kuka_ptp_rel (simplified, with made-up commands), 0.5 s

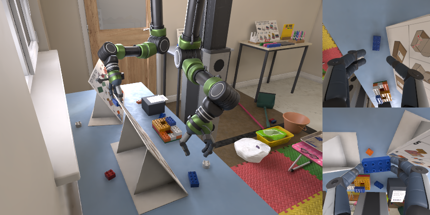R joints -20 -12 110 40 -86 107, 359 -38 183, 0 3 -100, 9 -100 -3, 58, tips 0 -36 145, 12 38 147, -12 38 147. L joints 79 -22 113 40 -97 82, 190 428 147, 0 0 -100, 93 -36 0, 46, tips 0 32 145, 12 -31 146, -12 -31 146. Torso joints 764. Base. Camera 571 933 660, -38 -80 -47, -91 42 1

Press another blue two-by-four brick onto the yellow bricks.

R: PTP_REL {A1 -17.96, A2 -5.65, A3 -1.19, A4 -1.42, A5 -10.71, A6 -23.76}
R: GRIP(43.1)
L: GRIP(46.6)
